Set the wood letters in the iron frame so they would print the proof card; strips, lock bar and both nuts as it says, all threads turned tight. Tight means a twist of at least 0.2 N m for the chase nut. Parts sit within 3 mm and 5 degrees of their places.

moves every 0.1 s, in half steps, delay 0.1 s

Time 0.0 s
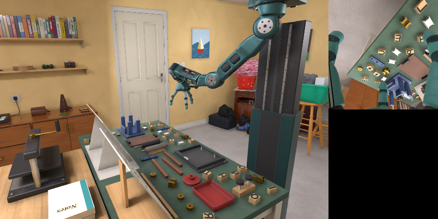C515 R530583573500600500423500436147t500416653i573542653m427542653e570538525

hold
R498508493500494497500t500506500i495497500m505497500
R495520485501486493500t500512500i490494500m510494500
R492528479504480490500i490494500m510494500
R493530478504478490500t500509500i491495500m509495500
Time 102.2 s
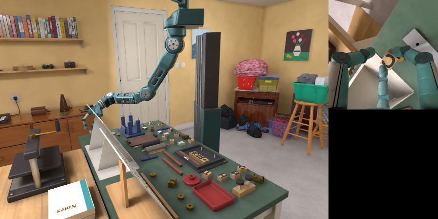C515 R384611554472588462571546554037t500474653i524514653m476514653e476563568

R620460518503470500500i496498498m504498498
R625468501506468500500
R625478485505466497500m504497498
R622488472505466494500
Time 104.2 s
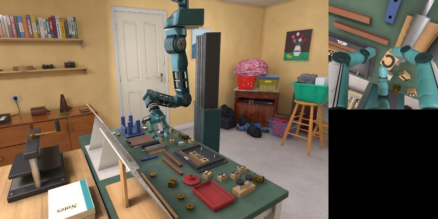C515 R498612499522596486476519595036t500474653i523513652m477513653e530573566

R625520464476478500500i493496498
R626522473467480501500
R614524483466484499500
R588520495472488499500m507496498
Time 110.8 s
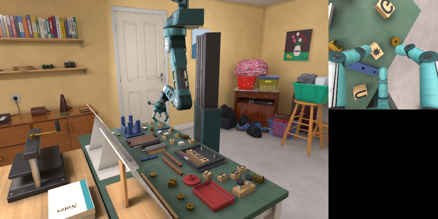C515 R490618606497590543584479550051t500466653i530517653m470517653e527569528

R495532509
R497538513
R498534511
R501526508
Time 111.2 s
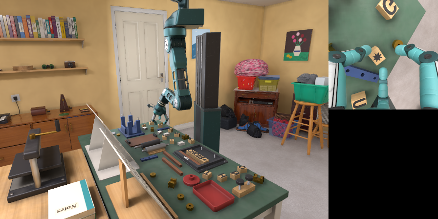C515 R490624608498590543583478551051t500466653i530517653m470517653e527570529

R500518506
hold
hold
hold
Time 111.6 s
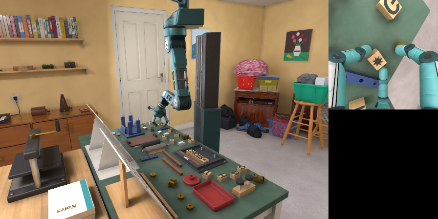C515 R490628609497590543583478551051t500466653i530517653m470517653e526570531

Rt500506500i495497500m505497500
hold
Rt500506500
Rt500502499i498499499m502499499
Rt500506498i493496497m507496497
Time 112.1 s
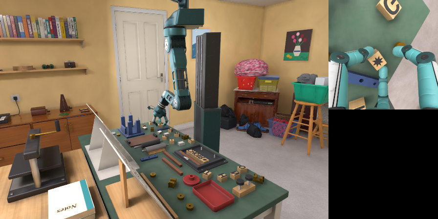C515 R490628609497590543583478551040t500472653i525514653m475515653e526570531

Rt500511496i487493495m513492495
Rt500514495i484491493m517490493
hold
Ri494497498m515491494
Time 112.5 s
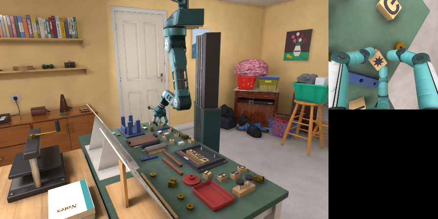C515 R490628609497590543583478551026t500474652i510506646m477513652e526570531

Rt500510496i501501501m512493495
Rt500508497i505503503m509494496
Rt500506499i507504504m507496498
Rt500504499i507504504m505497499
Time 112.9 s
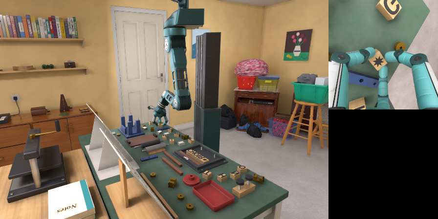C515 R490628609497590543583478551028t500474652i513507648m477513652e526570531

R500486500t500503499i506504503m504497499
R500462500i505503502m504498499
R496454496504492501500t500502499i504502501m503498499
R490462491510480501500i503502501m502498499
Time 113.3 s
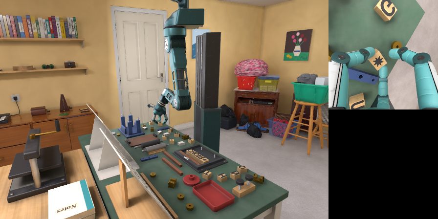C515 R490622609497590544583478551033t500474652i519511651m476514653e526570530

R481468483516464500500
R472462478521452500500t500504499i499500500m505497499
R464456474524444500500t500505498i497498498m507496497
R460454473527442500500t500506498i496498498
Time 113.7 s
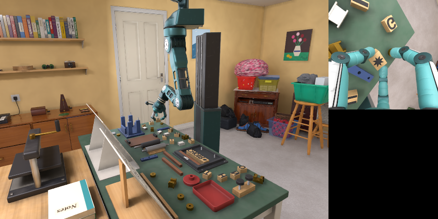C515 R484614606483584552566470569035t500474652i520512652m476514653e528569527

R459456471527440503500t500505499i498499499
R458458468526440501500
R457458470526440501500t500505498i499499500
R457458470526440501500i499500500
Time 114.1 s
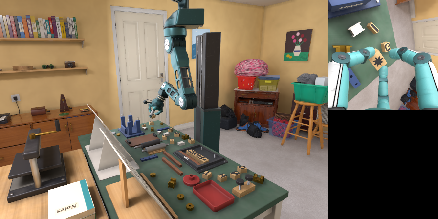C515 R475605600459573555532455583032t500474653i518510650m477514652e533567525

R457460470524440503500t500504498i501501500m504497498
R457462470524440503500i502501501m504497499
R458468468524440503500i501501501
R458474466523440504500t500506498i498499499m508495497
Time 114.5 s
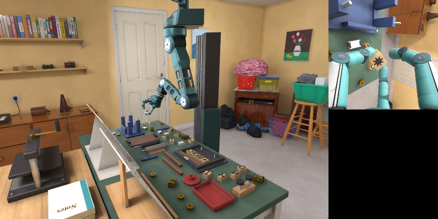C515 R464595592433562542492438578033t500474652i519511651m476514652e536568529

R458478466523440504500t500507498i496498499m509494497
R458476466523440507500
R460478467525440508500m508495497
R460480464527440508500t500505498i501501500m507496497
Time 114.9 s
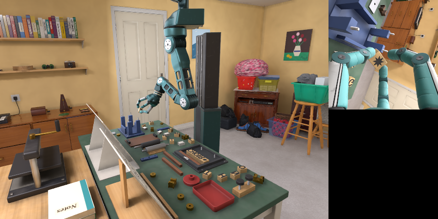C515 R455590584417553518465425556030t500474652i515509650m476514652e535570535

R464486462530442505500t500504499i503502501m505497498
R469494457530442502500t500503499i504502501m504498499
R473500455531444501500t500503499i504502501m503498499
R477502453530444502500t500503499i503502501m503498499
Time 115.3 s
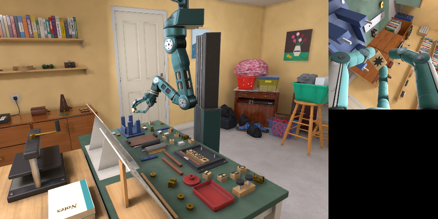C515 R448588574413549493450415520033t500474652i519511651m476514653e534572542

R479502452530442502500
R484504451530442500500t500504499i499500500m505497498
R489506450530444500500t500505499m506496498
R494508449530444500500t500505498i497499499
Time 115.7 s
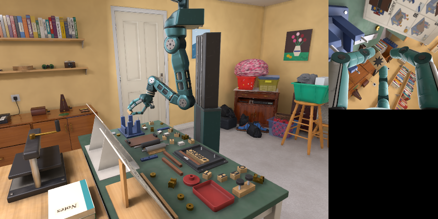C515 R444589563421553469451415480034t500474653i519511651m476514652e533573548

R500512449530442500500
R504514447531442498500t500504499i501500500m504497499
R505512459523456499500t500503499
R503506481511478499500
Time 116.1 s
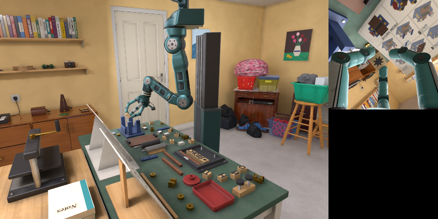C515 R445592552437562453465423446033t500474653i519511651m476514653e531573552

Rt500502499m504497499
Ri501501501m504498499
hold
R503504487507488498500t500504499i500500501m504497498
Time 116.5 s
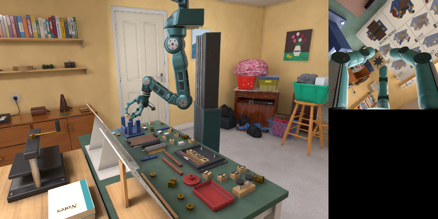C515 R445593552439563452466424444035t500473652i520512651m476514653e531573552

R509514468518466497500i499500500
R517520454528450496500
R523522450532444494500t500503499m503498499
R528522453532442494500i501501500
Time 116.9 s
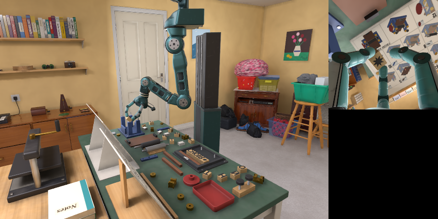C515 R449597544457573448485437424034t500474653i520511652m476514652e530574555

R533522454531442495500t500502499m502498499
R537522452531444495500i502501500
R544522453530444497500
R548520455530442497500t500504499i498499499m505497498
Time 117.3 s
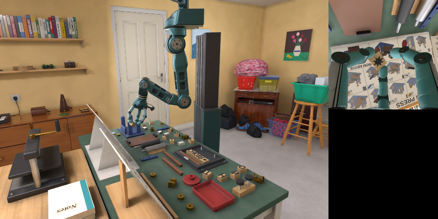C515 R456601535478585452514454412036t500473652i521512652m476514653e529574558

R553520456528442498500t500507498i495497498m508495497
R557520457527442500500t500508497i493496497m510494496
R561520461524440500500i495497498
R562518464524438500500t500506498i498499500m508495497
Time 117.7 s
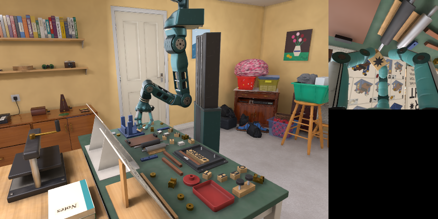C515 R468606526497594466550472418031t500474652i516509649m476514652e530573563

R559514464521440500500t500504499i501501501m507496498
R559514464520440499500i503502501m506496498
R560516465520438499500t500503499i504502501m505497498
R562516469520438499500t500503499i504502501m504498499
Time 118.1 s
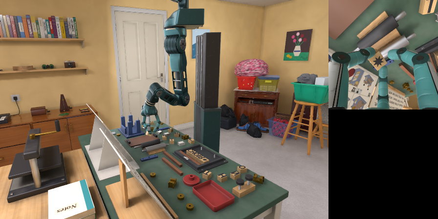C515 R483610518509599486585485449032t500474652i517510650m476514652e526573569

R562514472520440499500t500502499i503502501m503498499
R564514474520440499500t500503499
R562514472520438499500t500504499i499500500m505497498
R562512472520438499500t500505498i498499499m506496497
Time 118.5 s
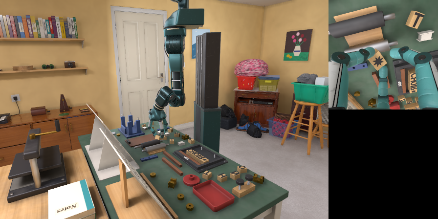C515 R495612514511599504598490484035t500473652i520512651m476514653e522573570

R562512472520438499500t500506498i497498499m507496497
R564512474518438497500t500505498m506496498
R562512475517438499500t500506498m507496498
R562512475517438499500
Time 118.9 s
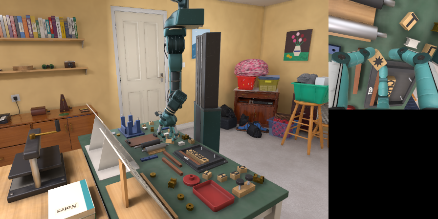C515 R508615509505597523595489528032t500474652i517510650m476514652e518574565

R561512477518440500500t500505498
R561510477517440502500t500504499i501500501m506496498
R562510478517438502500m505497498
R557510481516444500500i502501501
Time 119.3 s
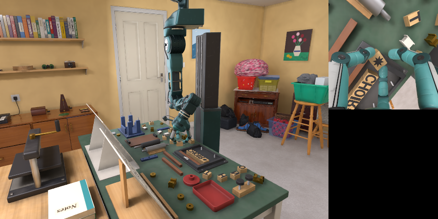C515 R520617504489593535574484565032t500474652i518510650m476514652e517574557

R546508485513456501500t500503499m504497499
R531504490507472501500i502501500m503498499
R514502496503488500500t500502499i503501500m502498499
hold
